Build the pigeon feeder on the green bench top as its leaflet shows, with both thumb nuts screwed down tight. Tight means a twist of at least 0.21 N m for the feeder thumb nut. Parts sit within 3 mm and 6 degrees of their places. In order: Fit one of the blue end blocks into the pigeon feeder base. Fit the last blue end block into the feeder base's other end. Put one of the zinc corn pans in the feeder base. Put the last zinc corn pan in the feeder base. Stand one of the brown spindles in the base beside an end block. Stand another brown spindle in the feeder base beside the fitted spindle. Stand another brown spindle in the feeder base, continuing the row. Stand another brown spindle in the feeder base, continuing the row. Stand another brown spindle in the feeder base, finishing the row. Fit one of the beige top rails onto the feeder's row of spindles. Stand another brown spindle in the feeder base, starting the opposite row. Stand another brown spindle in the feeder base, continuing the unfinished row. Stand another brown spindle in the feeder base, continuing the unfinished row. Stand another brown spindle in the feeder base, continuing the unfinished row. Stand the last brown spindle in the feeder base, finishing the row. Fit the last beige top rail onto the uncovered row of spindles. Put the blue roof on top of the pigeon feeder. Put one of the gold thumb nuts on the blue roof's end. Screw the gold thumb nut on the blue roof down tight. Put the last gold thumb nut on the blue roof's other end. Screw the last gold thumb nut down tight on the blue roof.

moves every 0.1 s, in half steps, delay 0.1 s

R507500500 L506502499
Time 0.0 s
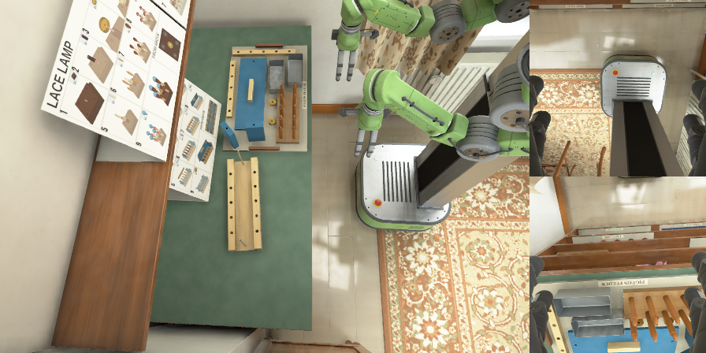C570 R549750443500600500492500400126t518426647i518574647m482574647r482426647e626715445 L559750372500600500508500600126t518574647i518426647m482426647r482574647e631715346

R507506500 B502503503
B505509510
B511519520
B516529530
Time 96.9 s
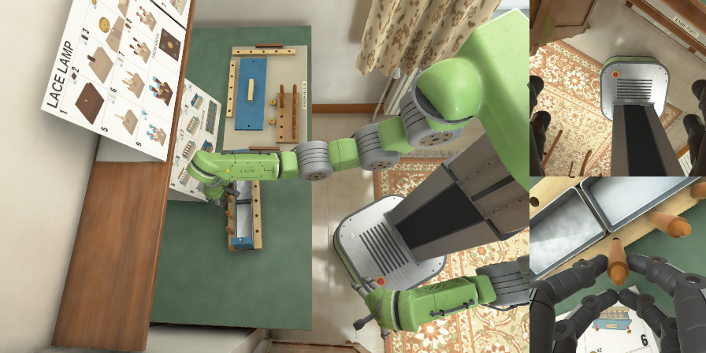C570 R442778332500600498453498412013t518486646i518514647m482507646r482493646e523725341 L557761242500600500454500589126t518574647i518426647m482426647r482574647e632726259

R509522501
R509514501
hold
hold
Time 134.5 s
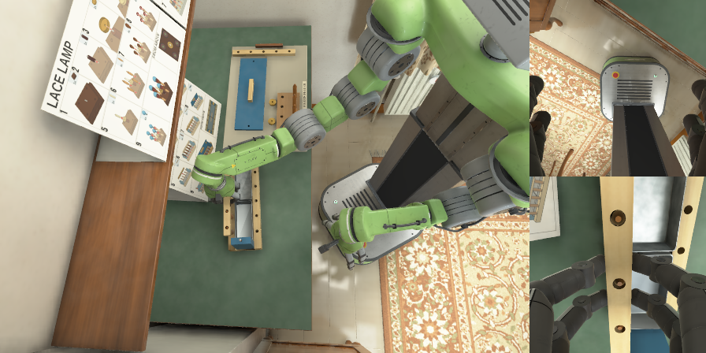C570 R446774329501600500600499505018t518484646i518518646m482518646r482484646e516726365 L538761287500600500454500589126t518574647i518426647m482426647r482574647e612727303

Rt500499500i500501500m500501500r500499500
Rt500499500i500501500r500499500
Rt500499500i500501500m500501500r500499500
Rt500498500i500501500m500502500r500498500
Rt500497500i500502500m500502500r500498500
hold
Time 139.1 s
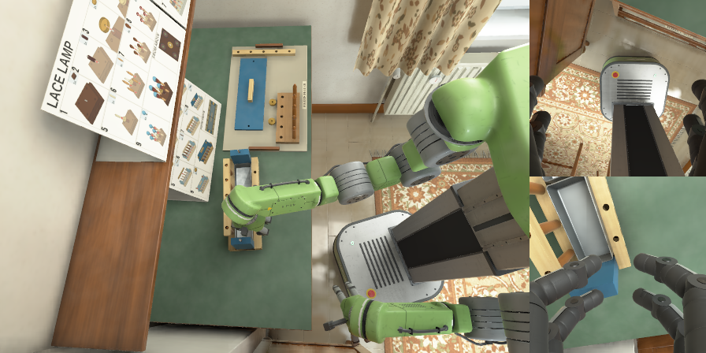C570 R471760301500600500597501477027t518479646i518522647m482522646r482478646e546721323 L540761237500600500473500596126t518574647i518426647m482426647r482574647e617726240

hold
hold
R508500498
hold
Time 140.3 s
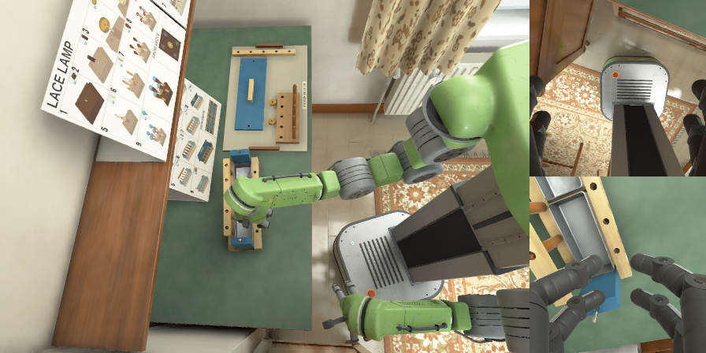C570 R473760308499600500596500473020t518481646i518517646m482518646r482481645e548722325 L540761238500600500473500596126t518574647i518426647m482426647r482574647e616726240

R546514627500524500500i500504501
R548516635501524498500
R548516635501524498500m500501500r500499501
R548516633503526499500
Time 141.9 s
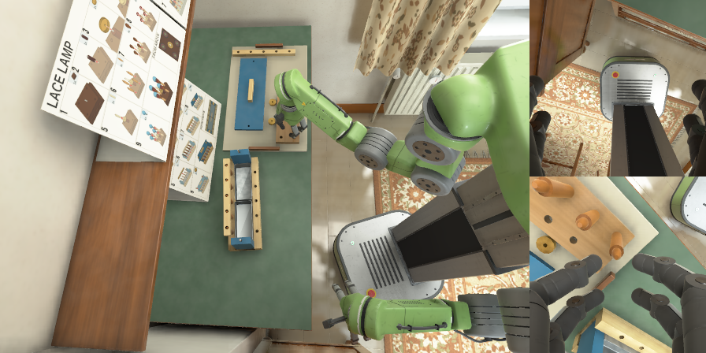C570 R502771390500600500567500426026t518479647i518521647m482521647r482478647e568730350 L540761239500600500473500596126t518574647i518426647m482426647r482574647e616726240

R506500499
R506502499
R506518499
R503538499
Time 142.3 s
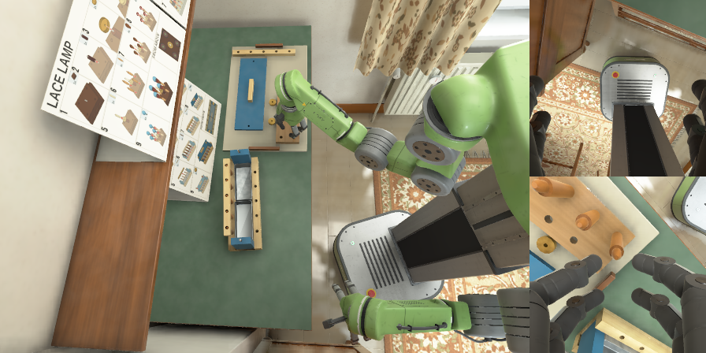C570 R502772390500600500567500426026t518479647i518521647m482521647r482478647e568730349 L540761239500600500473500596126t518574647i518426647m482426647r482574647e616726240

R503552499
R503554499
R503546499
R506534499
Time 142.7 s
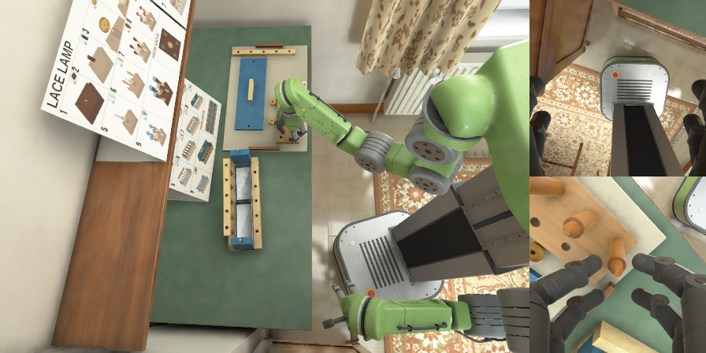C570 R502783390500600500567500426026t518479647i518521647m482521647r482479647e568737349 L540761239500600500473500596126t518574647i518426647m482426647r482574647e616726240

R506516499
R506506499
hold
Rt500503500i500497500m500497500r500503500
Rt500506500i500495500m500495500r500506500
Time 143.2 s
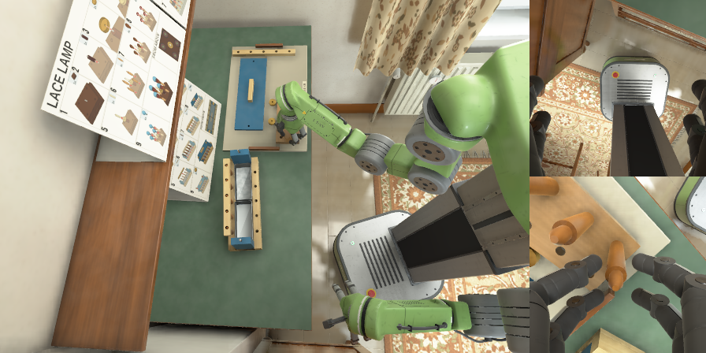C570 R502785390500600500567500426026t518479647i518521647m482521647r482479647e569738349 L540761239500600500473500596126t518574647i518426647m482426647r482574647e616726240

Ri500495500m500495500
Rt500506500i500495500m500495500r500506500
Rt500506500i500495500m500495500r500506500
Rt500503500i500498500m500495500r500506500
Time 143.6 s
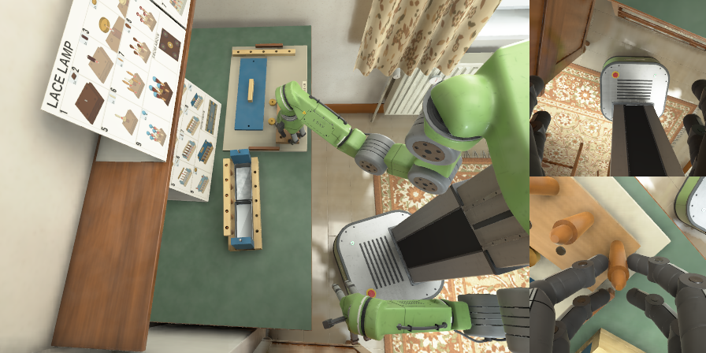C570 R502785390500600500567500426013t518486647i518516647m482514647r482486647e569738349 L540761239500600500473500596126t518574647i518426647m482426647r482574647e616726240

Rt500500499i500500499m500495500r500506500
Rm500495500r500506500
Rm500495500r500506500
Rm500494500
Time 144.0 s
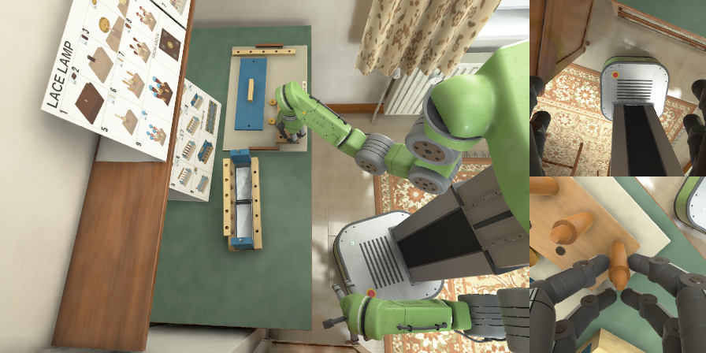C570 R502785390500600500567500426014t518486647i518516647m482509647r482492647e569738349 L540761239500600500473500596126t518574647i518426647m482426647r482574647e616726240

Rt500501500i500498500m500499499r500502499
hold
Rt500502500i500497500m500499499
hold
Ri500498499
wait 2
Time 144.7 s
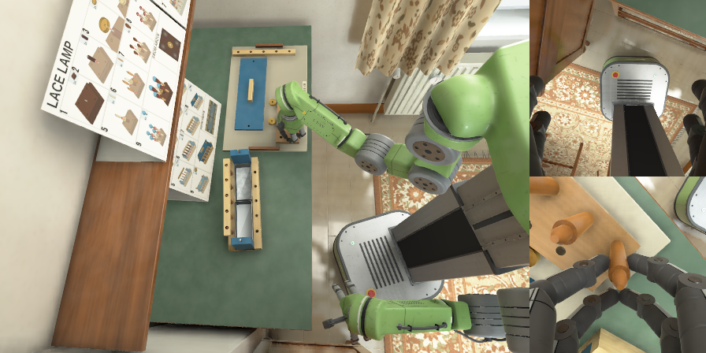C570 R502785390500600500567500426013t518486647i518516647m482508647r482494647e569738349 L540761239500600500473500596126t518574647i518426647m482426647r482574647e616726240

Rr500502499
hold
R503500499
hold
hold
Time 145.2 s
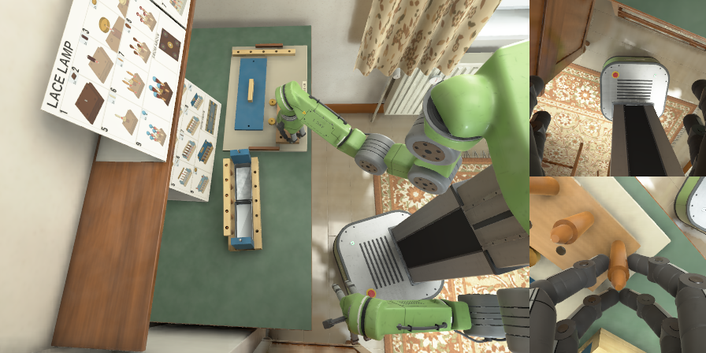C570 R502785390500600500567500426014t518486647i518516647m482508647r482494647e569738349 L540761239500600500473500596126t518574647i518426647m482426647r482574647e616726240

hold
R506492499
R506482499
R504476500
R504476498
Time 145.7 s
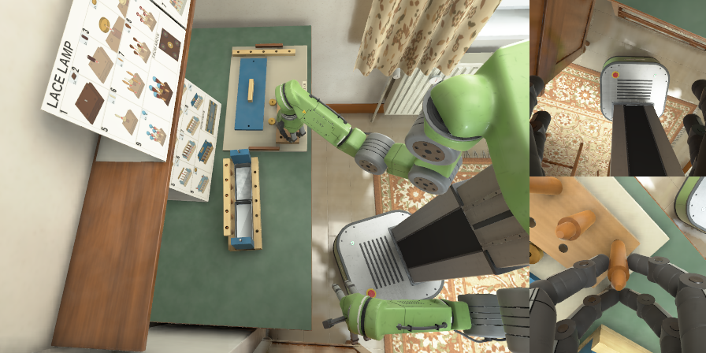C570 R502783390500600500567500426014t518486647i518516647m482508647r482494647e569737349 L540761239500600500473500596126t518574647i518426647m482426647r482574647e616726240

R501466494500496500500
R498454485500486500500
R489450460500464500500
R480454434500442500500
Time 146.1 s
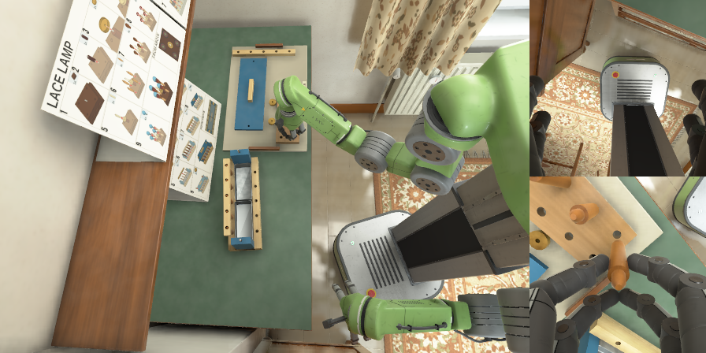C570 R500775388499600500572501431014t518486647i518516647m482508647r482494647e568733349 L540761239500600500473500596126t518574647i518426647m482426647r482574647e616726240

R473468410499422502500
R467482397499410502500
R466496392499406502500
R466502392499404502500
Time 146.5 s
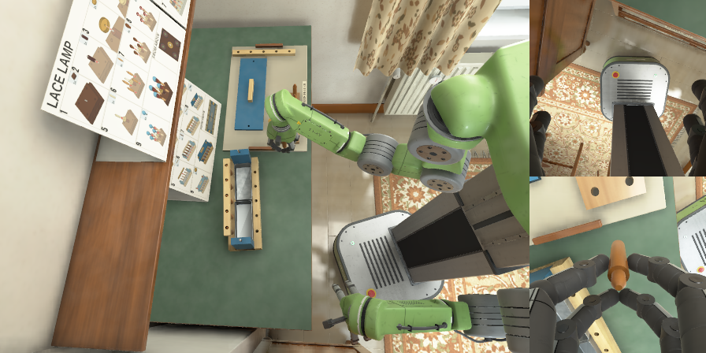C570 R493769369499600500598501480014t518486647i518516647m482508647r482494647e568728344 L540761239500600500473500596126t518574647i518426647m482426647r482574647e616726240

R469506394500404504500
R471508395500404504500
R473508394501404503500
R473508394501404503500
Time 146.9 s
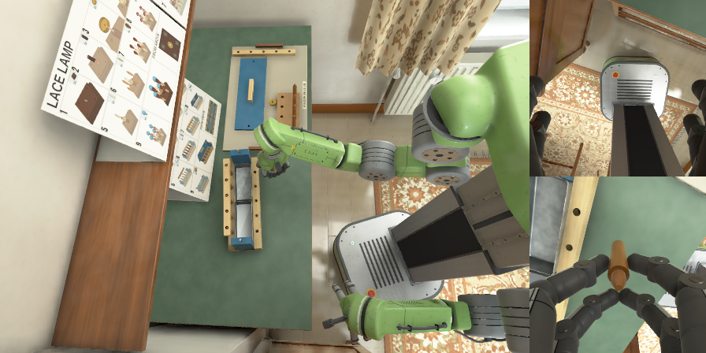C570 R486770348498600500588502547014t518486647i518516647m482508647r482494647e566726339 L540761239500600500473500596126t518574647i518426647m482426647r482574647e616726240

R473508394502404501500
R475508395502406501500
R477510396500406500500
R479514398500406500500
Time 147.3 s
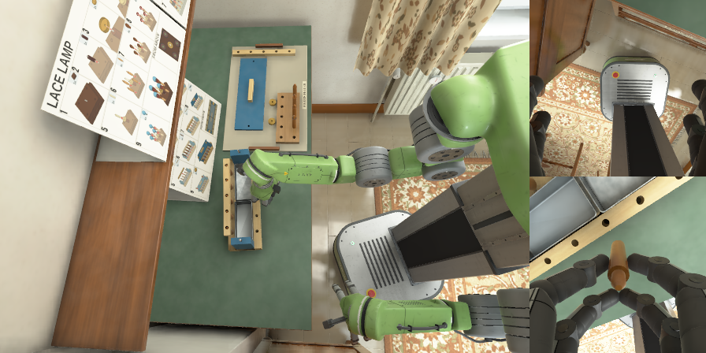C570 R480771326498600500539500592014t518486647i518516647m482508647r482494646e562724333 L540761239500600500473500596126t518574647i518426647m482426647r482574647e616726240

R482516407500412500500
R484518420500424500500
R489516442498444499500
R495512462498464499500
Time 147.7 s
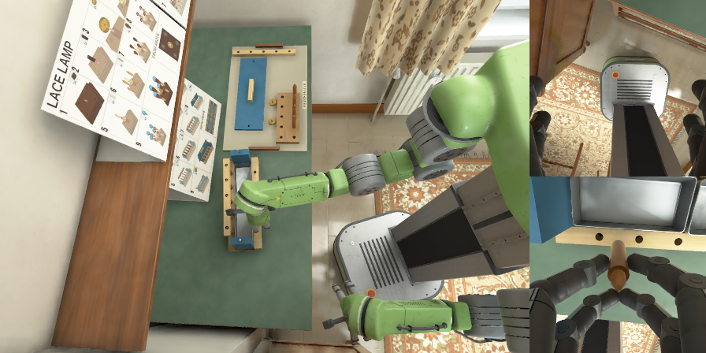C570 R475775306500600500478500598014t518486647i518516647m482508647r482494646e554721326 L540761238500600500473500596126t518574647i518426647m482426647r482574647e616726240

R501508484499482502500
R504504498499494502500
hold
hold
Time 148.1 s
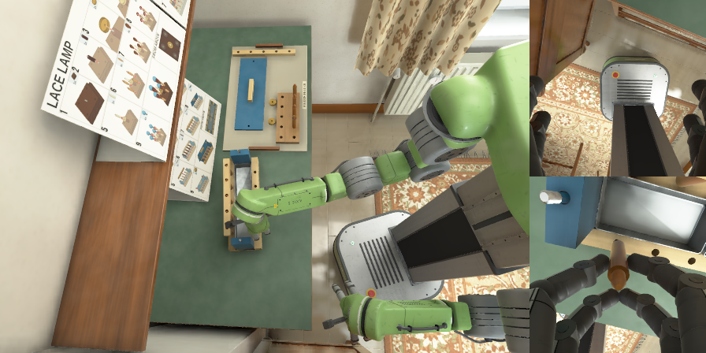C570 R474776304500600500470500595014t518486647i518516647m482508647r482494646e553721325 L540761238500600500473500596126t518574647i518426647m482426647r482574647e616726240

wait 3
R505502503
hold
hold
R506502501
hold
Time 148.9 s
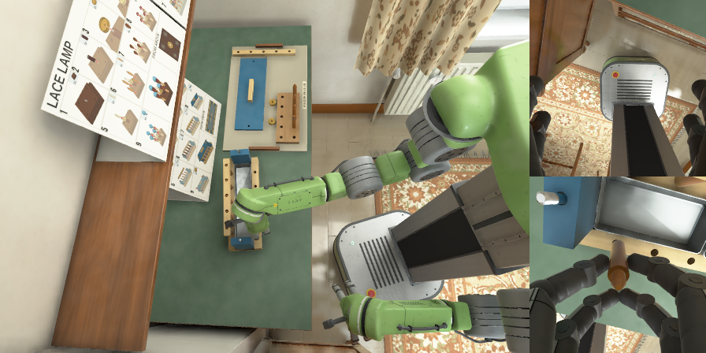C570 R474776304500600500470500595014t518486647i518516647m482508647r482494646e553721325 L540761238500600500473500596126t518574647i518426647m482426647r482574647e616726240

R507506500
R512514500502500501500
R513520501
R512522500
R507522500
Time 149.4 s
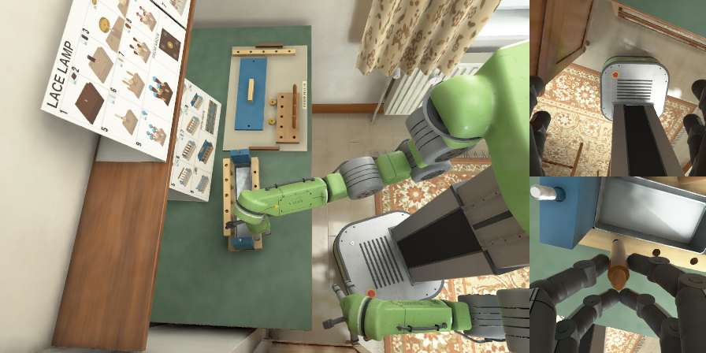C570 R475778304500600501470499596014t518486647i518516647m482508647r482494646e554723325 L540761238500600500473500596126t518574647i518426647m482426647r482574647e616726240

R506526501
R505522503
hold
hold
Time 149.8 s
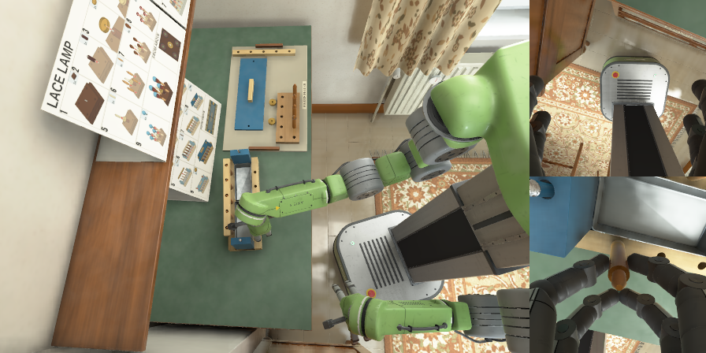C570 R475782304500600501470499595013t518486647i518516647m482508647r482494646e554724325 L540761238500600500473500596126t518574647i518426647m482426647r482574647e616726240

hold
Ri500499500m500499500r500501500
Rt500501500i500499500m500499500r500501500
Rt500499500i500501500m500501500r500499500
Rt500498500i500502500m500502500r500498500
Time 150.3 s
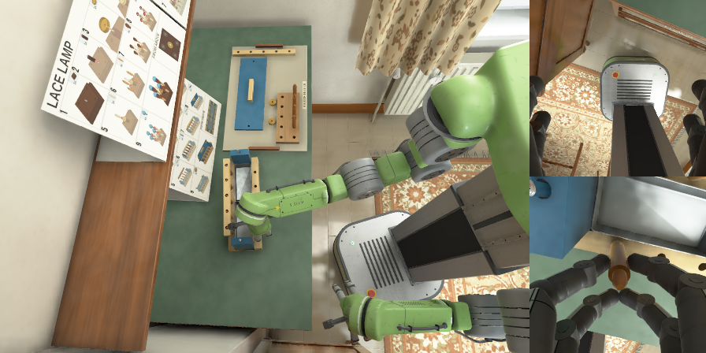C570 R475783304500600501470499595014t518486647i518516647m482508647r482494647e554725325 L540761238500600500473500596126t518574647i518426647m482426647r482574647e616726240

Rt500497500i500503500m500503500r500497500
Rt500497500i500503500m500504500r500497500
Rt500494500i500506500m500511500r500488500
Rt500496500i500504500
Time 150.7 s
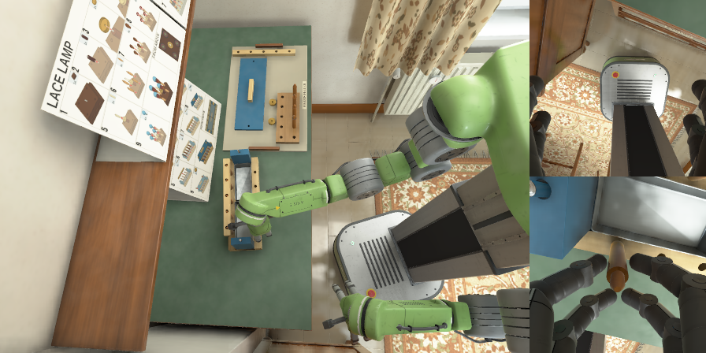C570 R475783304500600501470499595020t518483647i518519647m482511647r482490647e554725325 L540761238500600500473500596126t518574647i518426647m482426647r482574647e616726240

Ri500501500m500507500
Ri500498500
R506492501t500501500
R506474501
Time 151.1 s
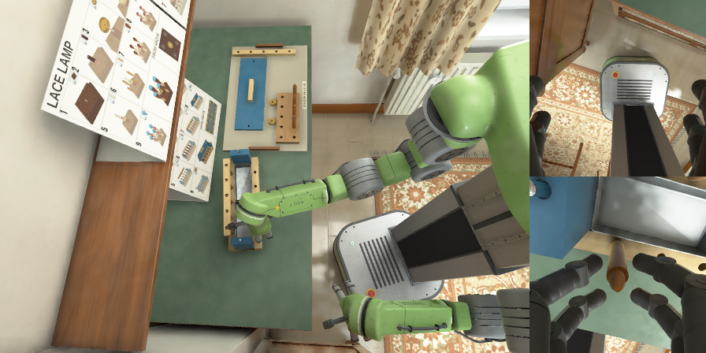C570 R475782304500600501470499595025t518479647i518520647m482520647r482480647e554724325 L540761238500600500473500596126t518574647i518426647m482426647r482574647e616726240

R506456501
R506446501
R504444512499510497500t500499500i500501500m500501500r500499500
R502448527500528496500
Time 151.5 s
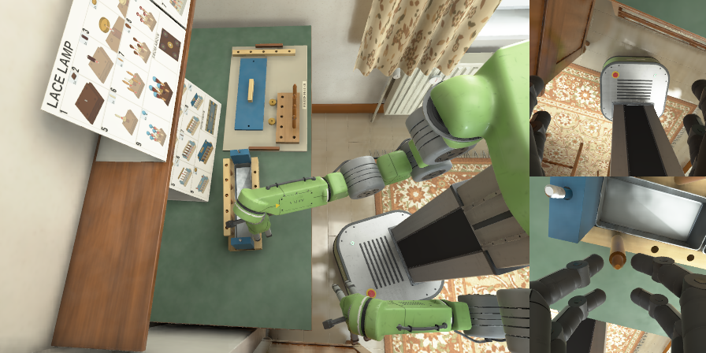C570 R475773304500600500471499596024t518480647i518520647m482520647r482480647e554721325 L540761238500600500473500596126t518574647i518426647m482426647r482574647e616726240

R501462552499548494500
R502480577499568494500
R507496599499582494500
R513506609500588496500
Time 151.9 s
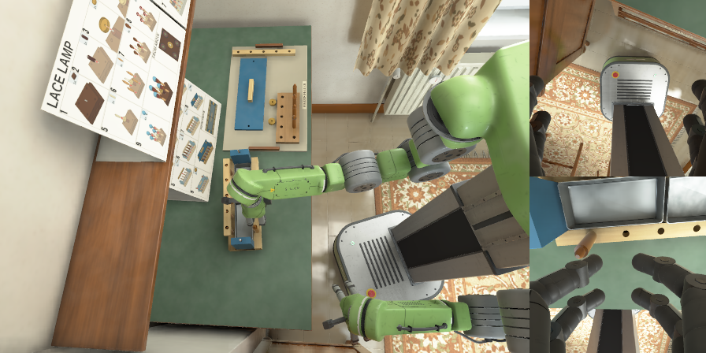C570 R474766316503600499509501600025t518479647i518521647m482521647r482479647e552717328 L540761238500600500473500596126t518574647i518426647m482426647r482574647e616726240

R520512613502590497500
R527514616504590498500
R534512617506590499500
R540510618506590499500
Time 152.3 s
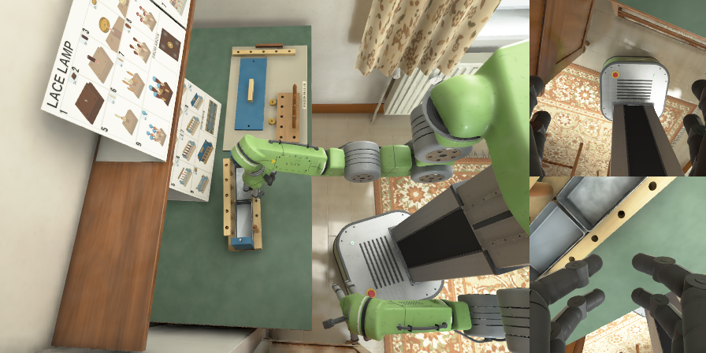C570 R477768339504600497567500575025t518479647i518521647m482521647r482479647e555720336 L540761239500600500473500596126t518574647i518426647m482426647r482574647e616726240

R544508619504590500500
R546506620504590500500
R549504619504590500500
R552504621506590499500
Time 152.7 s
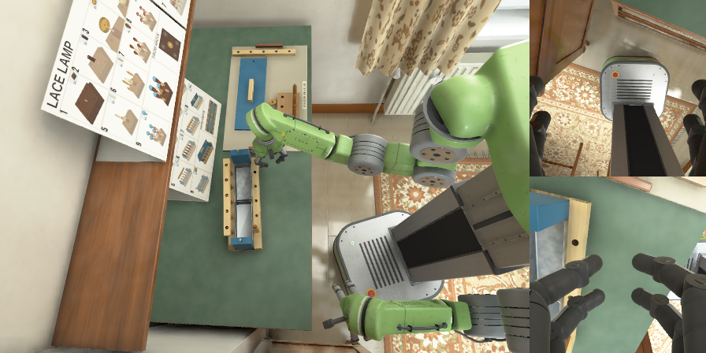C570 R485769363501600497598499519025t518479647i518521647m482521647r482479647e560725343 L540761239500600500473500596126t518574647i518426647m482426647r482574647e616726240

R553506620506590499500
R554506615504588500500
R552508607503582502500
R548508593502572501500
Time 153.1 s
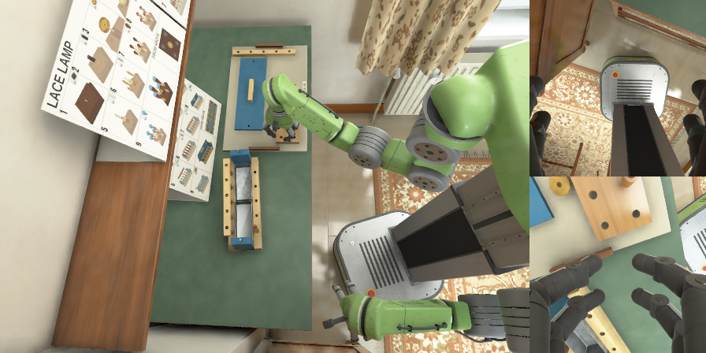C570 R495770387500600499590499457025t518479647i518521647m482521647r482479647e563728350 L540761239500600500473500596126t518574647i518426647m482426647r482574647e616726240

R541508570503556499500
R530506547503538499500
R519506523502522501500
R511502509
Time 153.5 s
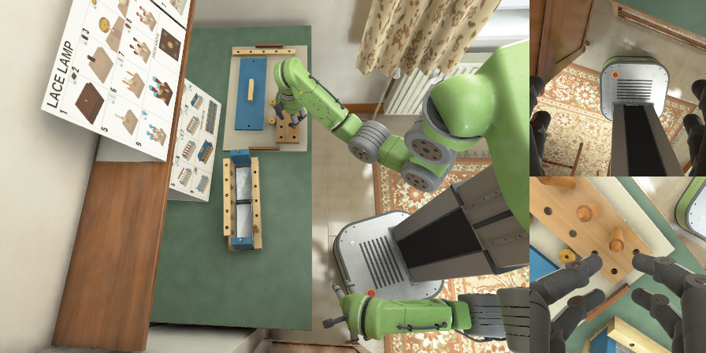C570 R502771401500600500569500428025t518479647i518521647m482521647r482479647e564731355 L540761239500600500473500596126t518574647i518426647m482426647r482574647e616726240

hold
hold
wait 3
R505500496
hold
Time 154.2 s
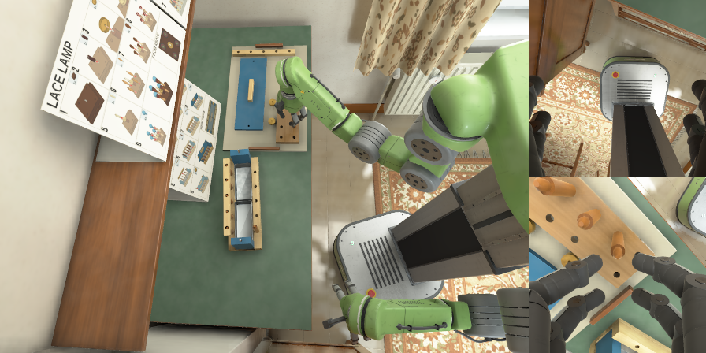C570 R502771401499600500568501426025t518479647i518521647m482521647r482479647e564731355 L540761239500600500473500596126t518574647i518426647m482426647r482574647e616726240

hold
hold
R506518499e478502505
R504538500e480508502
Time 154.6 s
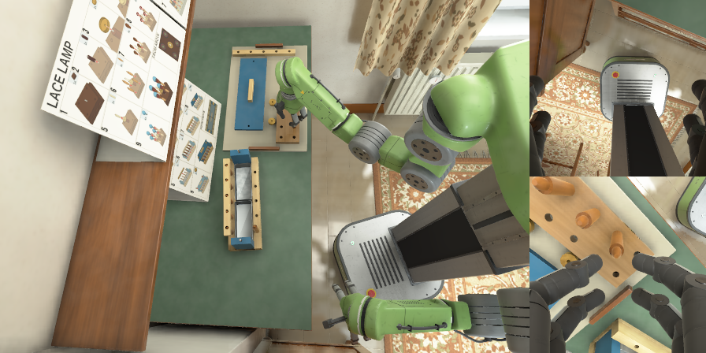C570 R502771401499600500568501427025t518479647i518521647m482521647r482479647e564731355 L540761239500600500473500596126t518574647i518426647m482426647r482574647e616726240

R504554500499500497500e480518502
R504554500
R504544498500502500500
R506532499
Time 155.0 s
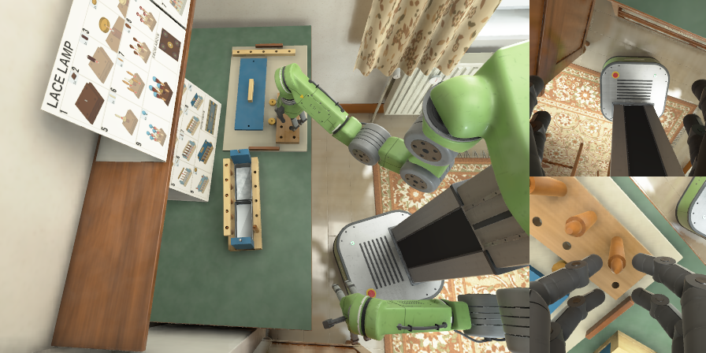C570 R502781401501600500568499427025t518479647i518521647m482521647r482479647e565734355 L540761239500600500473500596126t518574647i518426647m482426647r482574647e616726240

R506516499
R506506499
hold
Rt500504500i500497500m500496500r500503500
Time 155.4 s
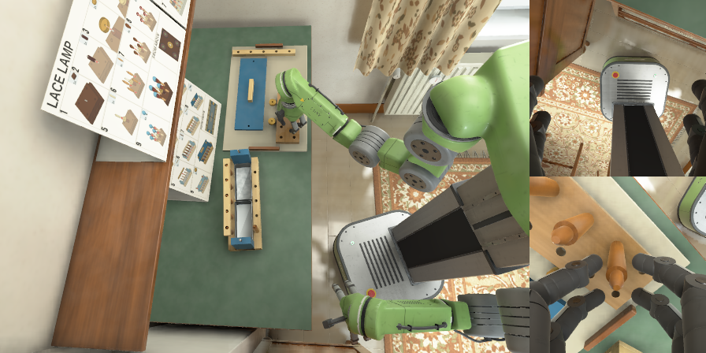C570 R502785401500600500567500426025t518479647i518521647m482521647r482479647e565737354 L540761239500600500473500596126t518574647i518426647m482426647r482574647e616726240

Rt500506500i500495500m500494500r500506500
Rt500506500i500495500m500494500
Rt500506500i500495500m500494500r500506500
Rt500506500i500495500m500494500r500506500
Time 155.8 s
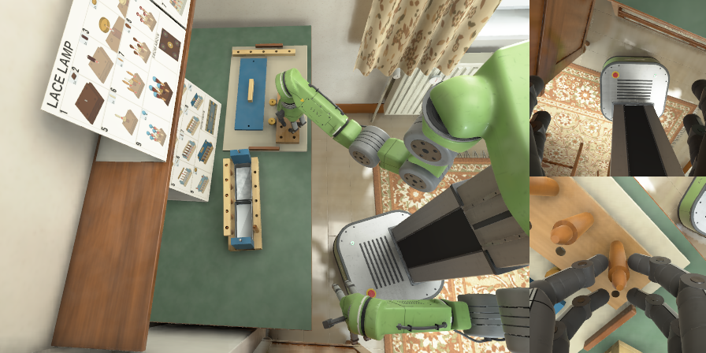C570 R502785401500600500567500426015t518485647i518517647m482515647r482484647e565737354 L540761239500600500473500596126t518574647i518426647m482426647r482574647e616726240

Rt500501500i500499500m500494500r500506500
Rt500500499m500494499r500506499
Rm500494500r500506500
Rm500495500r500506500
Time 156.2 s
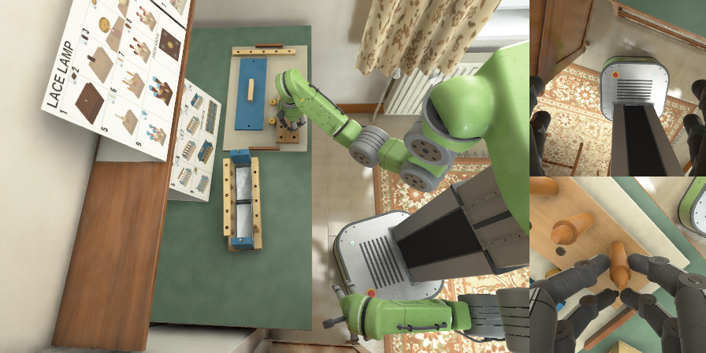C570 R502785401500600500567500426014t518486647i518516647m482509647r482491647e565737354 L540761239500600500473500596126t518574647i518426647m482426647r482574647e616726240

Rt500503499i500496499m500499499r500501499
hold
Rt500504500m500499499
hold
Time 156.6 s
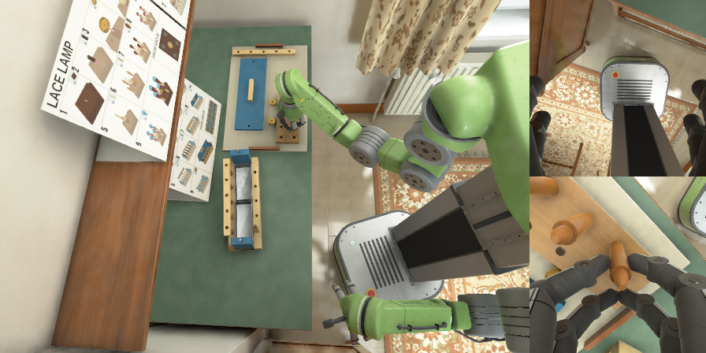C570 R502785401500600500567500426013t518487648i518516647m482507647r482492646e565737354 L540761239500600500473500596126t518574647i518426647m482426647r482574647e616726240

Rt500503499
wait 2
R504492500
R504484500
R504478500
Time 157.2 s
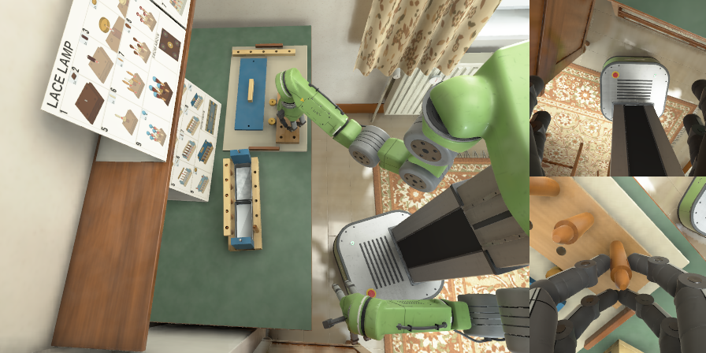C570 R502783401500600500567500426013t518487647i518516647m482507647r482492646e565736355 L540761239500600500473500596126t518574647i518426647m482426647r482574647e616726240

R504476498
R503468495
R499460486500504500500
R490452463500514500500
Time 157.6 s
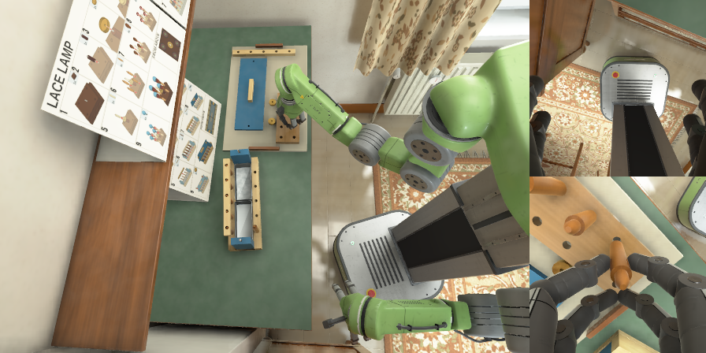C570 R502777400500600500567500425013t518487647i518516647m482507647r482492646e565733354 L540761239500600500473500596126t518574647i518426647m482426647r482574647e616726240

R477452439500526500500
R466462411500538500500e468478476
R457476391498546499500e465478469
R454488380498550499500
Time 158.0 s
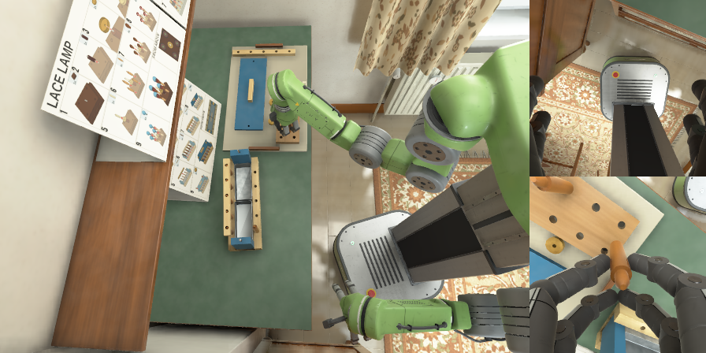C570 R496769387500600501550500414013t518487647i518516647m482507647r482492646e564730351 L540761239500600500473500596126t518574647i518426647m482426647r482574647e616726240

R454498380498550499500
R454504380498550499500
R451506381498550499500
R454508380499550502500
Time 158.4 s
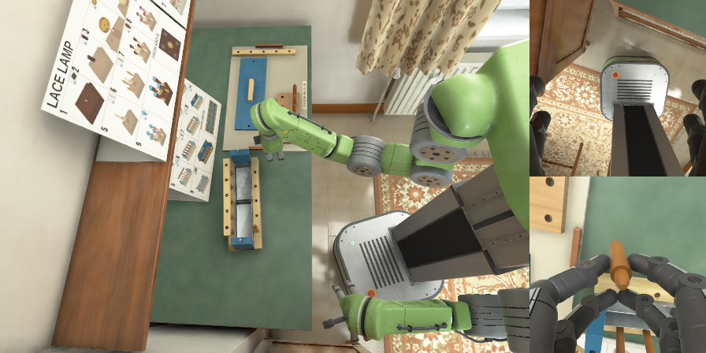C570 R485769363501600500517500401013t518487647i518516647m482507647r482492646e560730344 L540761239500600500473500596126t518574647i518426647m482426647r482574647e616726240

R454510380499550502500
R454512380499552502500
R453514382499550502500
R457518391499546502500
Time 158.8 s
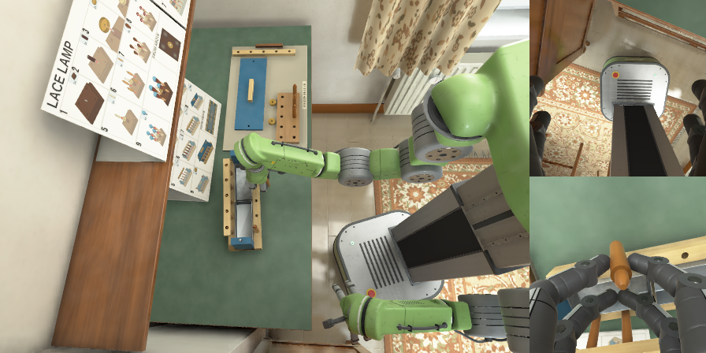C570 R473772335501600501476501403013t518487647i518516647m482507647r482492646e550735335 L540761239500600500473500596126t518574647i518426647m482426647r482574647e616726240

R464518405499542502500
R476514429499532502500
R486510454499520502500
R496504479499510502500
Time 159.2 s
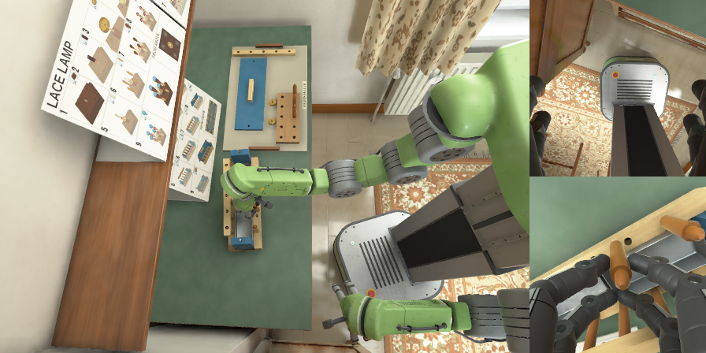C570 R466776320501600501456501410013t518487647i518516647m482507647r482492646e544737330 L540761238500600500473500596126t518574647i518426647m482426647r482574647e617726240

hold
hold
hold
R508498502
